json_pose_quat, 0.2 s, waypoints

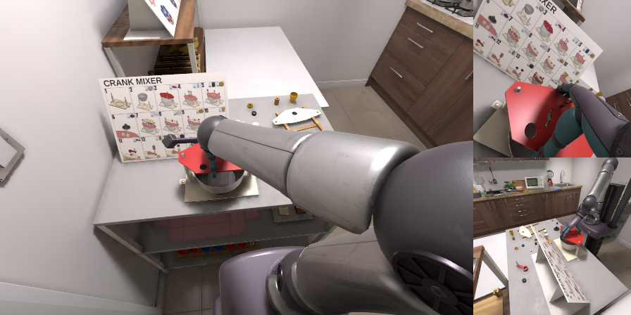R 422 172 138, 2 2 -100, 100 0 2, 96, tips 16 -24 117, 21 117 118, 5 117 119, -12 116 116, -28 109 99. Base. Camera 16 145 633, 62 -7 -78, -11 -99 0
{"arm": {"position": [0.422, 0.172, 0.138], "rotation": [0.002, -0.707, -0.707, -0.014], "gripper": 0.096, "thumb": [0.016, -0.024, 0.117], "index": [0.021, 0.117, 0.118], "middle": [0.005, 0.117, 0.119], "ring": [-0.012, 0.116, 0.116], "little": [-0.028, 0.109, 0.099]}, "base": [0.000, 0.000, 0.000]}

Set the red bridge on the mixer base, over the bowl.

{"arm": {"position": [0.421, 0.171, 0.135], "thumb": [0.011, -0.017, 0.119], "index": [0.021, 0.101, 0.123], "middle": [0.005, 0.109, 0.121], "ring": [-0.011, 0.107, 0.119]}, "base": [0.000, 0.000, -0.001]}
